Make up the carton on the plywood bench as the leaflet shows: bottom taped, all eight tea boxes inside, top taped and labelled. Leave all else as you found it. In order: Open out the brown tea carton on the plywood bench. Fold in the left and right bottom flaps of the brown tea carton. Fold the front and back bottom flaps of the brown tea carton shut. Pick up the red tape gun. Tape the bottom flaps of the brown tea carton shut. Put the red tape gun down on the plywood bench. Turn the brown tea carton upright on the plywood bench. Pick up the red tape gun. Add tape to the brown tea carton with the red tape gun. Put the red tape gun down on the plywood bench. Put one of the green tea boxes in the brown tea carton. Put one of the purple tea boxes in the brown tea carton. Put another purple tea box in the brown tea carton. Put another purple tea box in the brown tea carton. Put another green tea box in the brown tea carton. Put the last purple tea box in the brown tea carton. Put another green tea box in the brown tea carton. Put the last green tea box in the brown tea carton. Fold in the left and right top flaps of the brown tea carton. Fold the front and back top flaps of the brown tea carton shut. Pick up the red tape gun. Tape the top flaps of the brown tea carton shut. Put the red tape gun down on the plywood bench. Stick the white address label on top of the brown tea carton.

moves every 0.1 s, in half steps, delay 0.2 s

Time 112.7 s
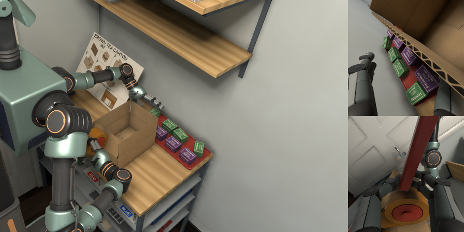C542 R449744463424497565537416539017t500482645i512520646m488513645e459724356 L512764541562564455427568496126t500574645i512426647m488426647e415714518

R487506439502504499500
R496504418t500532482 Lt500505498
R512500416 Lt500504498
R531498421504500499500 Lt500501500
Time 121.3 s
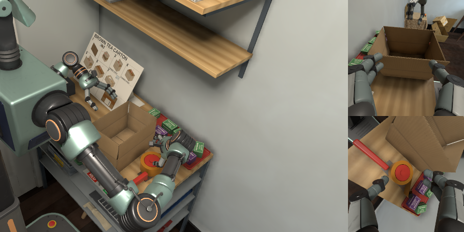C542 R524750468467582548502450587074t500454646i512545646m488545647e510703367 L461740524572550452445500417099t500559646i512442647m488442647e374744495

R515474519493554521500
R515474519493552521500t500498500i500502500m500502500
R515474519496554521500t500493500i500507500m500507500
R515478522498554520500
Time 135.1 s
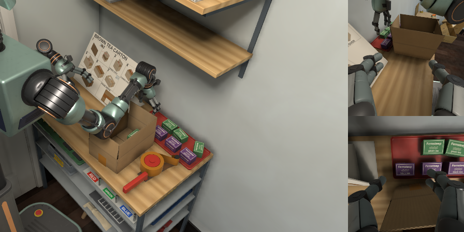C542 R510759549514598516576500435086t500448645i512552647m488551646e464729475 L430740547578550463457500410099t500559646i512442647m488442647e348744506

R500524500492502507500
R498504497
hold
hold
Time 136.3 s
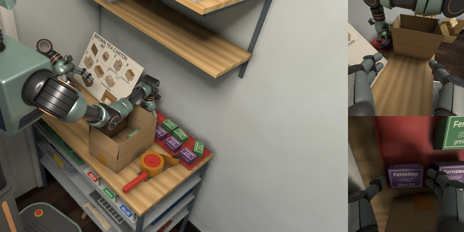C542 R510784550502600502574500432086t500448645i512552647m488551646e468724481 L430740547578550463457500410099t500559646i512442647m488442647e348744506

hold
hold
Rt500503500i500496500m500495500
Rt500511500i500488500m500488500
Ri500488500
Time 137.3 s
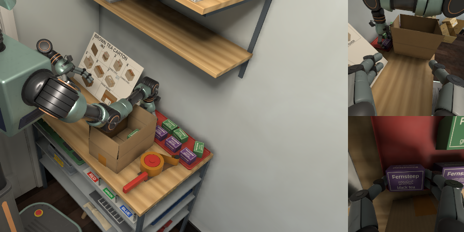C542 R510787550502600502574500432070t500456646i512543647m488543646e468724481 L430740547578550463457500410099t500559646i512442647m488442647e348744506

hold
Rt500512499i500490499m500490499
R498494497t500512499m500490499
R498482497
R499464498
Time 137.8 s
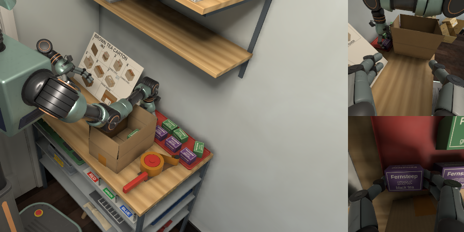C542 R510787550502600502574500432067t500455645i512539646m488539646e468724481 L430740547578550463457500410099t500559646i512442647m488442647e348744506

R499436498
R499418498
R499442498
R499478498
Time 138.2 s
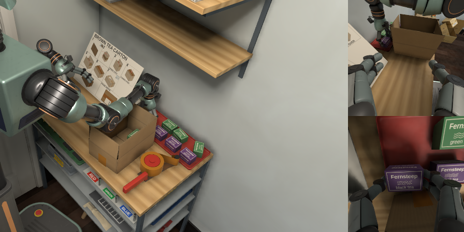C542 R510779550502600502574500432067t500455645i512539646m488539646e468724480 L430740547578550463457500410099t500559646i512442647m488442647e348744506

hold
R499498498
R498492497502500499500
R496462493511498491500
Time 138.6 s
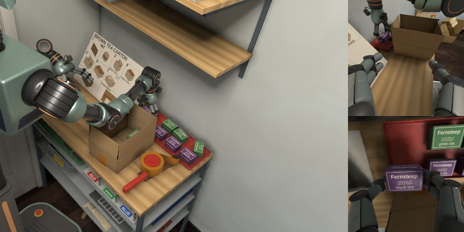C542 R510772550502600502574500432067t500455645i512539646m488539646e468723481 L430740547578550463457500410099t500559646i512442647m488442647e348744506

R494428490520494483500
R490406483526492477500
R489398478530494475500
R487400475530494475500
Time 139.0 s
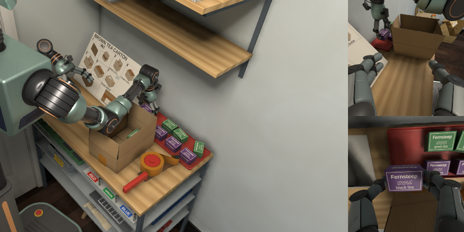C542 R510765550508599510575500434067t500455645i512539646m488539646e465727477 L430740548578550463457500410099t500559646i512442647m488442647e348744506

R485404467530492475500
R481424453524494479500
R475450434517496485500
R467472417511498491500
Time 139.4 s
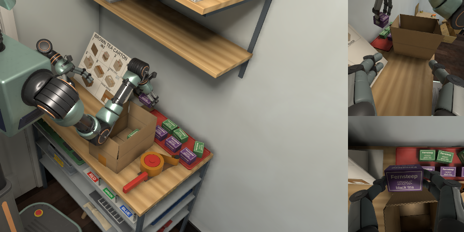C542 R508745546523592530578500438067t500455645i512539646m488539646e459734469 L430740547578550463457500410099t500559646i512442647m488442647e348744506

R461492407507500496500
R460512405500500500500
R460532412494500506500
R464552431487500510500
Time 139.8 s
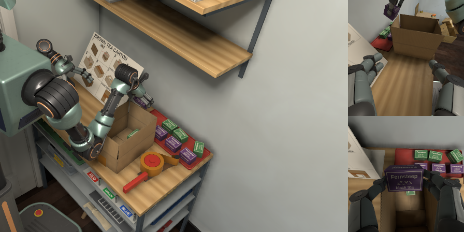C542 R503736531532585542580500440067t500455645i512539646m488539646e455741454 L430740547578550463457500410099t500559646i512442647m488442647e348744506

R467574445480500514500
R471590459475500520500
R477596469471500522500
R484600477468500524500
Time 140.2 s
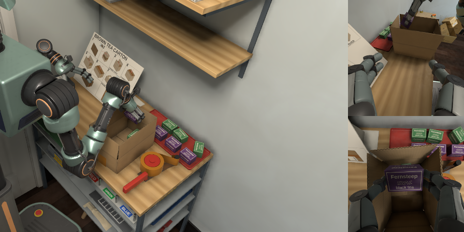C542 R494747513526590535580500440067t500455645i512539646m488539646e451744437 L430740547578550463457500410099t500559646i512442647m488442647e348744507

R489600486464500526500
R493588492468500524500
R497560499481500516500
R501542502492500507500
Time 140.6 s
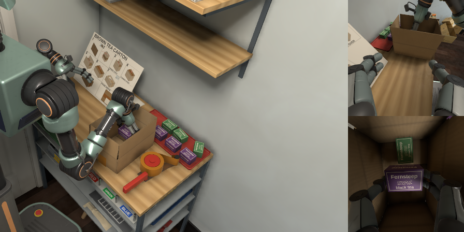C542 R490767508512598516580500440067t500455645i512539646m488539646e450745437 L430740547578550463457500410099t500559646i512442647m488442647e348744507

R502540499
R500534500
R500524500
R500512500t500506500i500495500m500495500
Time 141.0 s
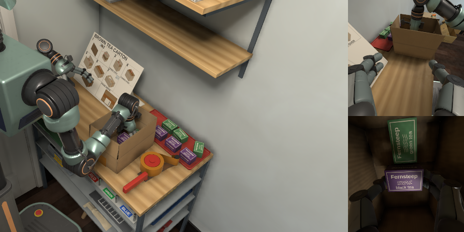C542 R490782507502600502580500440067t500455645i512539646m488539646e451744439 L430740547578550463457500410099t500559646i512442647m488442647e348744506

R499504498t500499500i500499500m500499500
Rt500498500i500501500m500502500
R497498499t500497500i500503500m500503500
Rt500497500i500504500m500504500
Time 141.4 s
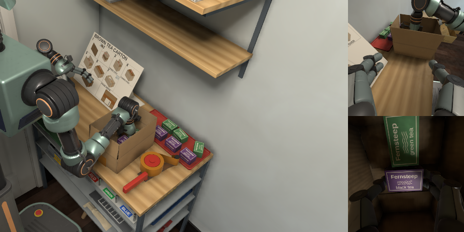C542 R490785508502600503580500440068t500454645i512539647m488539647e450744439 L430740547578550463457500410099t500559646i512442647m488442647e348744506

R499498498t500493500i500511500m500510500
Ri500511500m500511500
Rt500497500
hold
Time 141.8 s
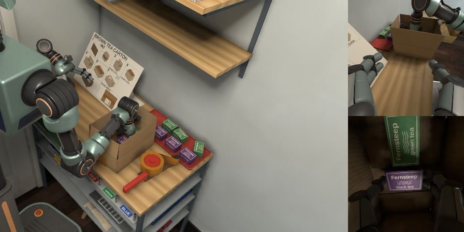C542 R490785508502600503580500440074t500451645i512542647m488542647e450744439 L430740547578550463457500410099t500559646i512442647m488442647e348744506

hold
hold
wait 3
R498454497514500489500
R497410495527500479500
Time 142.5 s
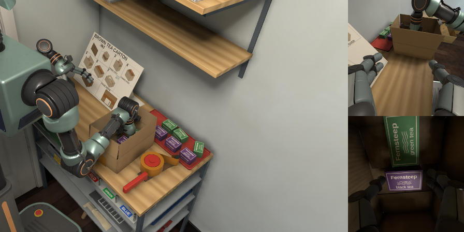C542 R490785508502600503580500440088t500447645i512552647m488552647e450744438 L430740547578550463457500410099t500559646i512442647m488442647e348744506

R499390498529500478500
R503392505525500480500
R509394515524500481500
R513398522523500484500t500501500i500499500m500499500
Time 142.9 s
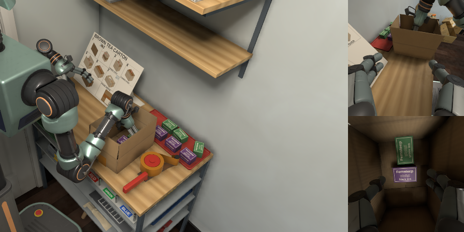C542 R490767508515597520580500440088t500447645i512552647m488552647e448745433 L430739547578550463457500410099t500559646i512442647m488442647e348744506

R521402532523500484500
R530410535520500483500
R546428526516500488500
R562446514513500490500
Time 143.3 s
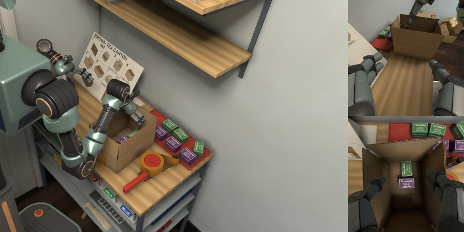C542 R494746514527589536580500440087t500448645i512552647m488552647e451744437 L430740548578550463457500410099t500559646i512442647m488442647e348744507

R576472499
R584488485
R591496476499500503500
R596496473498500504500
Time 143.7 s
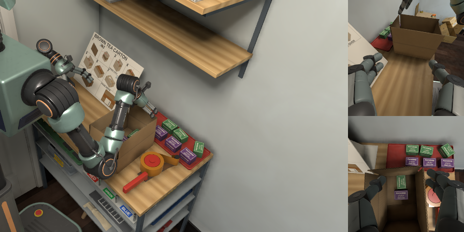C542 R509736517532585542580500440086t500448645i512552647m488551647e472739434 L430740547578550463457500410099t500559646i512442647m488442647e348744507

R599500471495500503500
R599510471493502504500
R591526474489502509500
R585542475485504514500
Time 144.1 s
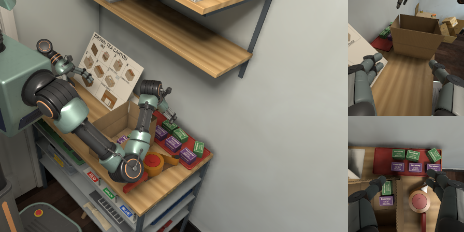C542 R530737511530587539580500439086t500448645i512551647m488551647e496720418 L430740547578550463457500410099t500559646i512442647m488442647e348744506

R582554477480506517500
R579564476475506517500
R571572479475506517500
R562578479476506519500
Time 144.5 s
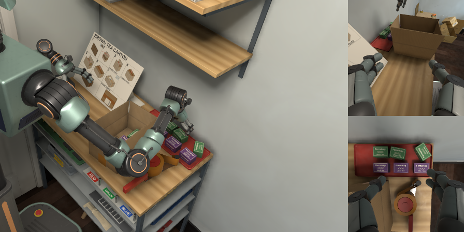C542 R549747506520594527577501437086t500448645i512551647m488551647e501716422 L430740547578550463457500410099t500559646i512442647m488442647e348744506

R550574482477506516500
R540570485480504514500
R532562491484504512500
R519542493488502507500
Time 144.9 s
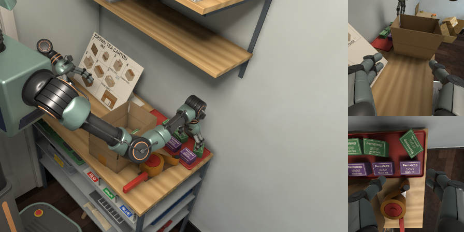C542 R563764501507599510574501433086t500448645i512551647m488551647e501717439 L431740547578550463457500410099t500559646i512442647m488442647e348744506

R505518497492500502500
hold
hold
hold
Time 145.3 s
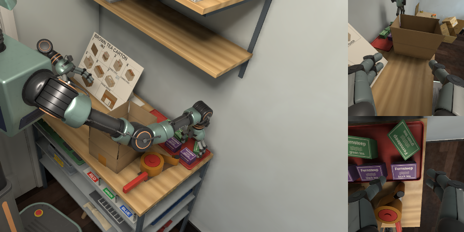C542 R567772500501600503574501432086t500448645i512551647m488551647e502713450 L431740547578550463457500410099t500559646i512442647m488442647e348744506

hold
hold
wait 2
R496496500
hold
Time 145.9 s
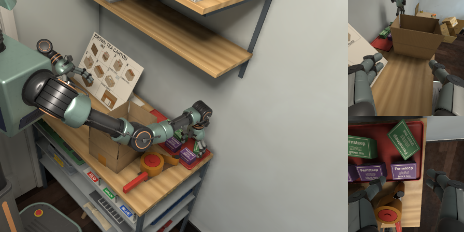C542 R567772500502600502574500432086t500448645i512551647m488551647e502713450 L430740547578550463457500410099t500559646i512442647m488442647e348744506

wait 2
R496530498
R496560498
R496560498
R497540499
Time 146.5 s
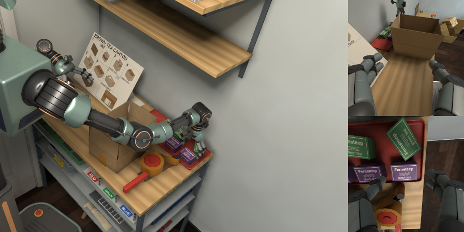C542 R566777500502600502574500432086t500448645i512551647m488551647e501713451 L430740547578550463457500410099t500559646i512442647m488442647e348744506

R497526499
R496518498
hold
hold
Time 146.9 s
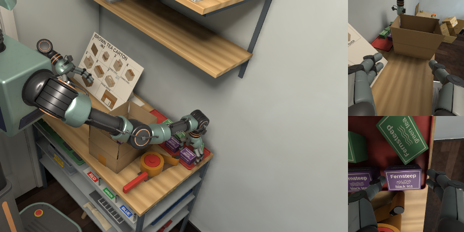C542 R566785500502600502574500432086t500448645i512551647m488551647e500713454 L431740547578550463457500410099t500559646i512442647m488442647e348744506

hold
Rt500503500i500496500m500496500
Rt500511500i500488500m500488500
R497498499t500511500m500488500
Rt500501500i500495500m500495500
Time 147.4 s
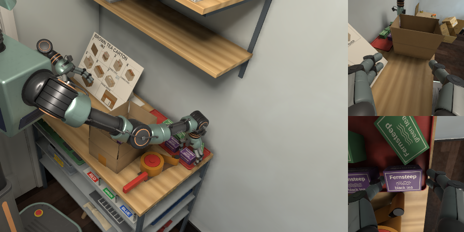C542 R566786500502600502574500432083t500449645i512550647m488550647e500714454 L430740547578550463457500410099t500559646i512442647m488442647e348744506

Rt500494500
Rt500499500i500497500m500497500
Rt500506500i500494500m500493500
Rt500512499i500490499m500490499
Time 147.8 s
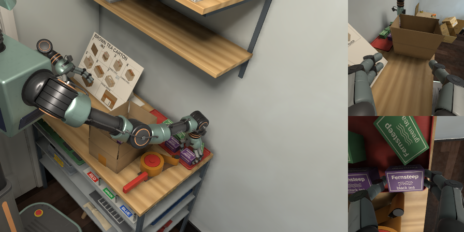C542 R566787500502600502574500432073t500452646i512542647m488543647e500713454 L430740547578550463457500410099t500559646i512442647m488442647e348744506

hold
Rt500512499i500490499m500489499
R496492498i500490499
R496480498
R499462498
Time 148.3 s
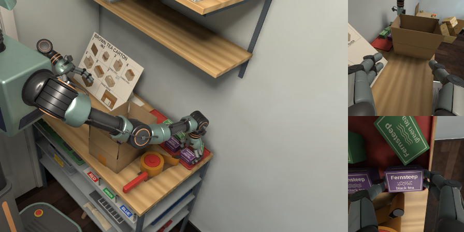C542 R566787500502600502574500432067t500455645i512539647m488539646e500713454 L430740547578550463457500410099t500559646i512442647m488442647e348744506

R497434499
R496418498
R496442498
R497476499
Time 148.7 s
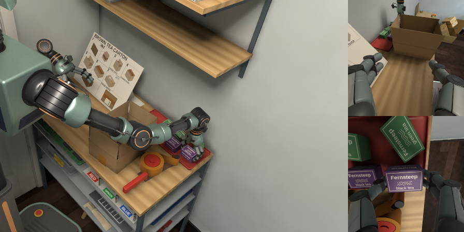C542 R567779500502600502574500432067t500455645i512539647m488539647e500714452 L431740547578550463457500410099t500559646i512442647m488442647e348744506

hold
hold
R483470503508498493500
R468440505513496487500
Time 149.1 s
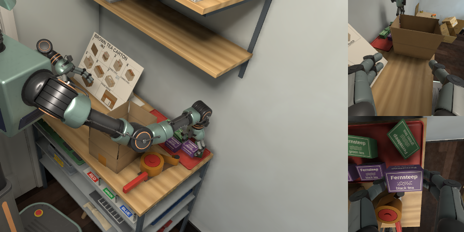C542 R566772500502600502574500432067t500455645i512539647m488539647e501713450 L430740547578550463457500410099t500559646i512442647m488442647e348744506

R458428504517496485500
R449420507520496483500
R438418513522494482500
R430422519524494481500
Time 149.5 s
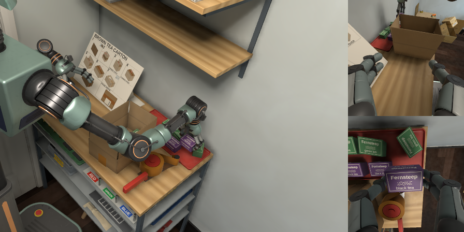C542 R562762501510599511575500434066t500455645i512539647m488539647e500717439 L431740547578550463457500410099t500559646i512442647m488442647e348744506

R422428521525494483500
R417434521523494484500
R413440522521494485500
R408454522518496487500
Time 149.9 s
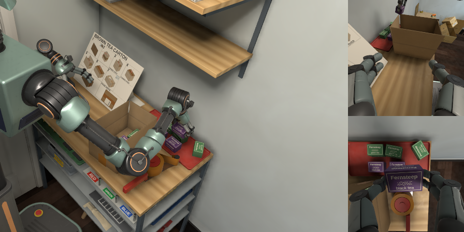C542 R548746505523593527578500437066t500455645i512539647m488539647e500716421 L430740547578550463457500410099t500559646i512442647m488442647e348744506

R404470522514496492500
R400484524509498495500
R399494523
R402498523503500498500
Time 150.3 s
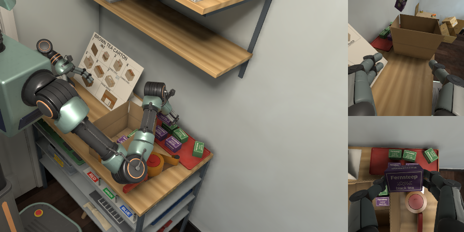C542 R529737510530586540580500440066t500455645i512539647m488539647e498717415 L430740547578550463457500410099t500559646i512442647m488442647e348744507

R406498521
R410508514498500501500
R417520505495500503500
R435540488489500509500
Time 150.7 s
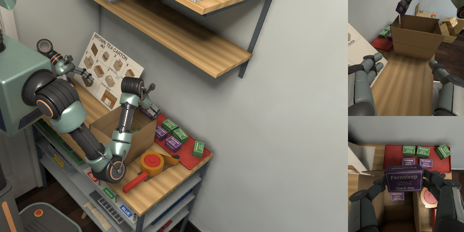C542 R508736515532585543580500440066t500455645i512539647m488539647e477736429 L431740547578550463457500410099t500559646i512442647m488442647e348744507

R447562469484500512500
R457574456479500515500
R460574449480500517500
R462578448476500519500
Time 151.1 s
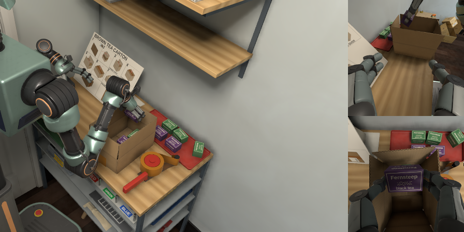C542 R493745513527589536580500440066t500455645i512539647m488539647e452744437 L430740548578550463457500410099t500559646i512442647m488442647e348744506

R464578451476500519500
R466582455473500521500
R468586458471500522500
R481570476477500516500
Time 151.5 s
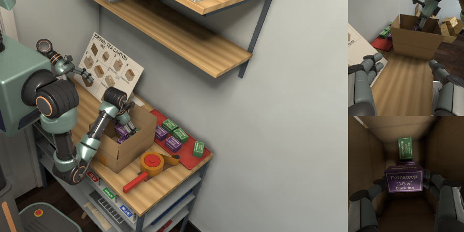C542 R485762502515597520580500440066t500455645i512539647m488539647e445745429 L430740547578550463457500410099t500559646i512442647m488442647e348744507

R496552493486500511500
R502540503494500506500
R502538503
R500530500
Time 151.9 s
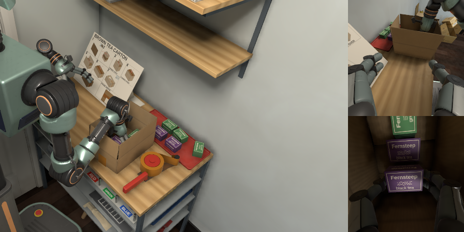C542 R481778497503600504580500440066t500455645i512539647m488539647e443745428 L430740547578550463457500410099t500559646i512442647m488442647e348744507

R499520498t500510499i500492499m500492499
R499510498t500504500i500497500m500497500
Rt500499500i500501500m500501500
Rt500498500i500502500m500502500
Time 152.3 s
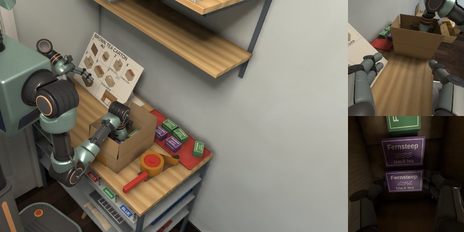C542 R481785497502600503580500440067t500455645i512539647m488539647e443745428 L430740547578550463457500410099t500559646i512442647m488442647e348744507

Rt500497500i500503500m500503500
Rt500496500i500504500m500504500
Rt500491500i500512500m500512500
Rt500494500
